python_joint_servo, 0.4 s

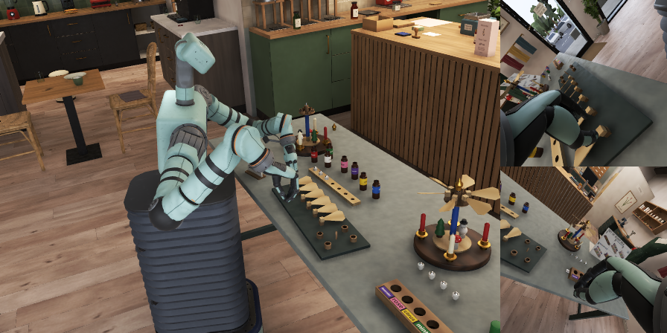R joints -20 75 67 110 125 -115 45, 320 -546 311, 0 1 -100, 100 -8 0, 0, tips 12 36 104, 18 44 105, 3 41 105. L joints 47 31 -40 114 88 -94 18, 409 7 77, 0 0 -100, -21 98 0, 15, tips 13 -20 104, 13 -58 105, 5 -36 62. Torso joints 228. Base. Camera 207 -1564 928, 2 89 -45, 99 -8 -10
right.servo_j([-0.348, 1.308, 1.172, 1.923, 2.181, -2.011, 0.789])
right.gripper.move(0.000)
right.move_thumb(0.012, 0.036, 0.104)
right.move_index(0.018, 0.044, 0.105)
right.move_middle(0.003, 0.041, 0.105)
left.servo_j([0.817, 0.532, -0.697, 1.995, 1.529, -1.634, 0.321])
left.gripper.move(0.015)
left.move_thumb(0.013, -0.020, 0.104)
left.move_index(0.013, -0.058, 0.105)
left.move_middle(0.005, -0.036, 0.062)
torso.move(0.228)
base.move(0.000, 0.000, 0.000)

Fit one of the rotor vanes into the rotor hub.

right.move_thumb(0.013, 0.040, 0.103)
right.move_index(0.018, 0.042, 0.104)
right.move_middle(0.003, 0.040, 0.104)
left.servo_j([0.806, 0.531, -0.698, 1.989, 1.519, -1.625, 0.306])
left.gripper.move(0.013)
left.move_thumb(0.013, -0.023, 0.104)
left.move_index(0.013, -0.056, 0.105)
left.move_middle(0.004, -0.036, 0.062)
